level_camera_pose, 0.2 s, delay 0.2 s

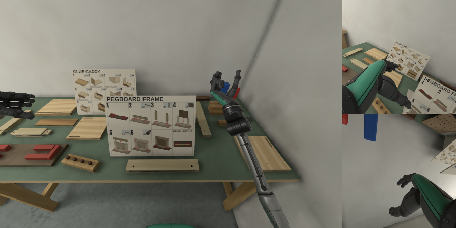R 233 201 479, 18 -82 54, -52 39 76, 70, tips 15 5 125, 24 89 126, 6 90 125, -10 40 66, -22 39 59. L -427 218 286, 62 58 53, 65 0 -76, 96, tips 15 12 123, 21 -106 124, 4 -106 125, -13 -107 122, -28 -104 102. Base. Head 0 39. Camera 559, 0 66 75, 100 0 0
R558550370518418554448539576070t500500500i500500500m500500500r500500500l500500500 L393555322562558553565500424096t500500500i500500500m500500500r500500500l500500500 B500500500 E500500

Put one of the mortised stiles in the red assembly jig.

R559559372538438569443543570070t500499500i500499500m500499500 L397561319567560544555499417096
